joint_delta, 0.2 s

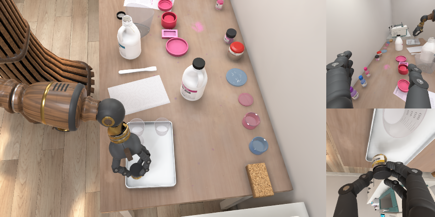R joints -2 61 76 37 -66 -23, 464 -746 853, 20 -43 -88, 95 32 6, 36, tips 0 -24 144, 23 21 145, 0 30 147, -23 14 144. L joints 37 18 58 96 -80 -9, 716 191 1020, 34 -93 -12, -92 -30 -27, 126, tips 0 76 145, 23 -74 147, 0 -74 147, -23 -74 147. Torso joints 786. Camera 494 -965 1677, 9 46 -89, 99 -12 4

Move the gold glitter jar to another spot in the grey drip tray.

R508478478483506493484t500514495i500493498m500479494r500501500 L500499502499500501500
